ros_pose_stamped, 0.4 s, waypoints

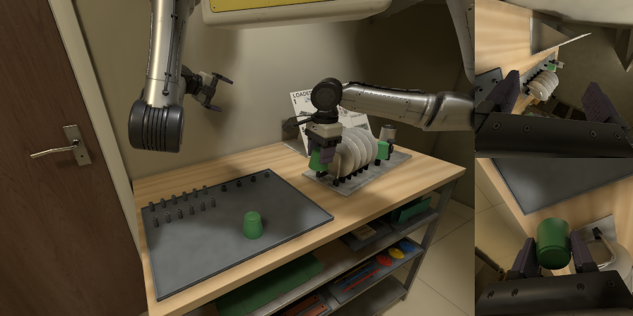R 102 -93 173, 0 0 -100, 86 52 0, 47. L 277 248 310, 65 -61 -45, 24 -39 89, 94. Base. Camera -530 -31 474, 86 25 -45, 25 -97 -6
right_pose: {position: {x: 0.1022, y: -0.0926, z: 0.1732}, orientation: {x: -0.491, y: -0.871, z: -0.001, w: 0.000}}
right_gripper: {position: 0.0473}
left_pose: {position: {x: 0.2766, y: 0.2481, z: 0.3097}, orientation: {x: 0.799, y: 0.292, z: 0.239, w: 0.469}}
left_gripper: {position: 0.0940}
base: {forward: 0.0000, left: 0.0000, turn_left: 0.000}

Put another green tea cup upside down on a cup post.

right_pose: {position: {x: 0.2037, y: -0.1823, z: 0.2346}, orientation: {x: -0.475, y: -0.880, z: -0.001, w: 0.000}}
right_gripper: {position: 0.0375}
left_pose: {position: {x: 0.2765, y: 0.2482, z: 0.3096}, orientation: {x: 0.799, y: 0.292, z: 0.239, w: 0.468}}
